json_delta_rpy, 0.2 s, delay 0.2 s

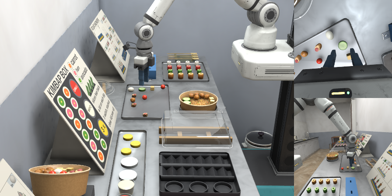R 603 213 49, 1 0 -100, -37 -93 -1, 41. Base. Camera 558 1808 664, 2 -92 -40, -100 -2 0

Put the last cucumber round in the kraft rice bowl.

{"arm": {"position": {"x": -0.4, "y": 0.4, "z": -12.9}}}
